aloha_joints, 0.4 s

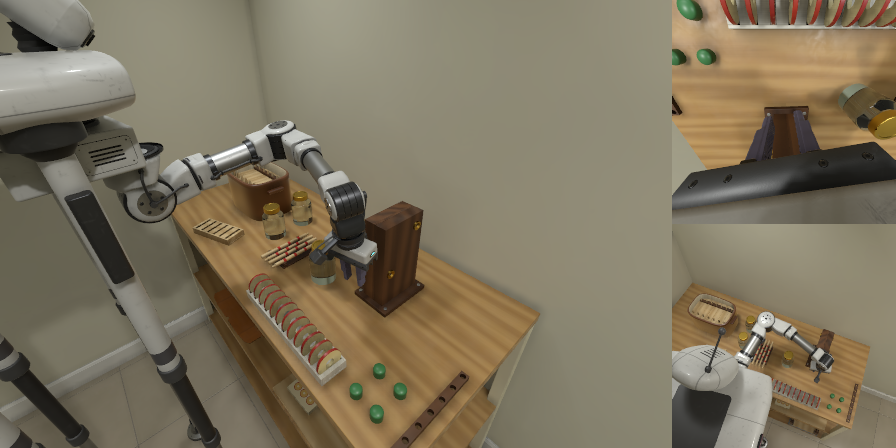R joints 7 99 93 109 89 90 59, 503 -408 954, 16 3 -99, -9 100 2, 28. Torso joints 666. Base. Camera 73 -778 1456, 61 60 -53, 68 -73 -4
[0.115, 1.736, 1.616, 1.907, 1.557, 1.573, 1.031, 0.26, 0.666, 0.000, 0.000, 0.000]

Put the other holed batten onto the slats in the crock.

[0.436, 1.695, 1.667, 1.609, 1.607, 1.536, 1.167, 0.26, 0.666, 0.000, 0.000, 0.000]
